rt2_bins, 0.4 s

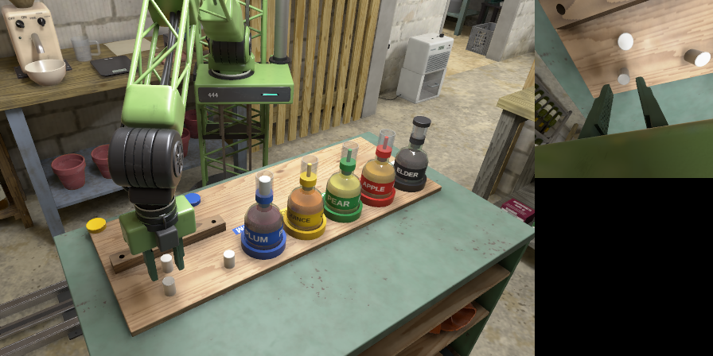R 1047 -107 71, 0 0 -100, -49 87 0, 38. Base. Camera 1564 29 638, -82 6 -58, 6 100 2

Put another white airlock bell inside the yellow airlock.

0 128 128 126 128 128 128 161 128 128 128
